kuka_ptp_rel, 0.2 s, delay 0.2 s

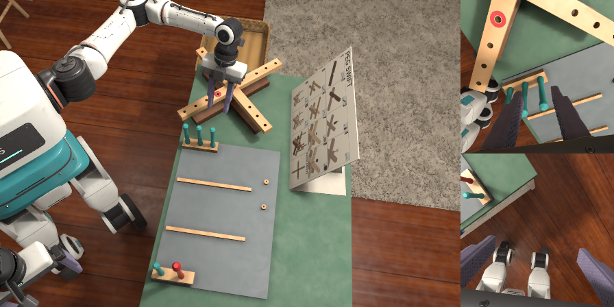R joints 115 21 -92 90 -66 97 -110, 436 -61 328, 0 0 -100, 0 -100 0, 128. L joints 98 122 -91 99 105 -94 -83, 209 582 182, 15 -27 -95, 88 48 0, 44. Torso joints 374. Base. Camera 766 149 1172, -35 31 -88, 63 78 2

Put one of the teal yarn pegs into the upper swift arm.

R: PTP_REL {A1 -0.05, A2 0.02, A3 -0.03, A4 0.08, A5 -0.05, A6 -0.06, A7 0.04}
L: PTP_REL {A1 0.44, A2 1.21, A3 -2.54, A4 3.29, A5 0.80, A6 4.93, A7 5.30}
